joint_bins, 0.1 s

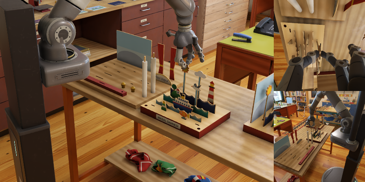R joints -3 38 -13 99 3 46 -47, 653 -58 217, 10 2 -99, 95 28 11, 0, tips 0 -10 175, 30 100 175, 0 11 177, -30 95 176. Torso joints 873. Base. Camera -412 -1423 917, 45 77 -44, 86 -50 0

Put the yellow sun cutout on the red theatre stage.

127 130 127 128 131 126 127 0 128 128 128 128 128 128 128 128 128 128 128 128 129 128 128 128
